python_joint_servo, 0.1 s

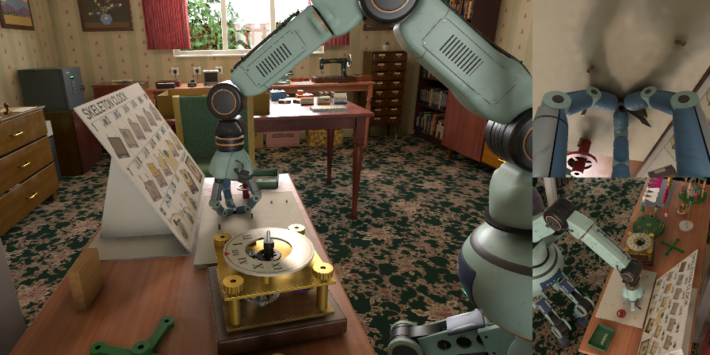R joints -12 31 85 -2 52 3, 529 118 7, 0 1 -100, 98 18 0, 10, tips 0 -13 132, 11 6 131, -11 6 132. Torso joints 143. Base. Camera 200 816 360, 32 -89 -33, -94 -33 -2
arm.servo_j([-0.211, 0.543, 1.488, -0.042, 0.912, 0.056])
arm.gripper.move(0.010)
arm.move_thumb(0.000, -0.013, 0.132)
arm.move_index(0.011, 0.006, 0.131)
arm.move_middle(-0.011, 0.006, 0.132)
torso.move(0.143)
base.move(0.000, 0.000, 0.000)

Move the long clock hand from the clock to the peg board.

arm.gripper.move(0.000)
arm.move_thumb(0.000, -0.010, 0.129)
arm.move_index(0.007, 0.004, 0.130)
arm.move_middle(-0.007, 0.004, 0.130)
